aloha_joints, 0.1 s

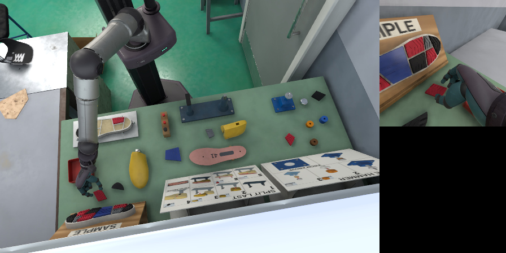R joints 48 66 -8 78 164 11 -111, 508 -528 891, 53 2 -85, 3 -100 0, 19, tips 15 23 124, 15 71 125, 6 44 74, -10 40 66, -21 39 59. Torso joints 779. Base. Camera 878 -188 1999, -32 15 -93, 56 83 -6
[0.830, 1.144, -0.132, 1.363, 2.860, 0.197, -1.943, 0.20, 0.015, 0.023, 0.124, 0.015, 0.071, 0.125, 0.006, 0.044, 0.074, -0.010, 0.040, 0.066, -0.021, 0.039, 0.059, 0.779, 0.000, 0.000, 0.000]

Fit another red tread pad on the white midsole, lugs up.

[0.829, 1.150, -0.135, 1.359, 2.862, 0.197, -1.942, 0.29, 0.015, 0.012, 0.124, 0.015, 0.081, 0.125, 0.006, 0.044, 0.073, -0.010, 0.040, 0.066, -0.021, 0.039, 0.059, 0.779, 0.000, 0.000, 0.000]
